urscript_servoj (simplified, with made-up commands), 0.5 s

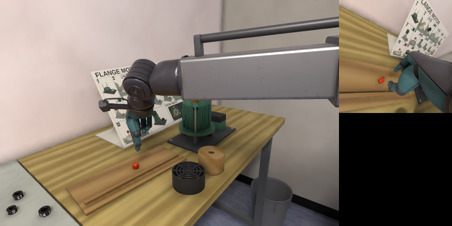R joints -15 85 214 -31 -64 60, 816 124 909, 0 0 -100, 81 -59 0, 14, tips 15 24 122, 15 70 123, 6 37 87, -8 32 78, -18 32 71. Torso joints 667. Base. Camera 387 511 1194, 58 -74 -33, -80 -60 -4
servoj([-0.2568, 1.4876, 0.214, -0.5446, -1.1136, 1.0428])
rq_move(216)
set_thumb([0.015, 0.024, 0.122])
set_index([0.015, 0.070, 0.123])
set_middle([0.006, 0.037, 0.087])
set_ring([-0.008, 0.032, 0.078])
set_little([-0.018, 0.032, 0.071])
set_torso([0.667])
set_base([0.000, 0.000, 0.0000])

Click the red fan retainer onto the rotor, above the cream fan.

servoj([-0.2685, 1.4799, 0.218, -0.5509, -1.1135, 1.0608])
set_index([0.015, 0.071, 0.123])
set_base([0.000, 0.000, 0.0001])
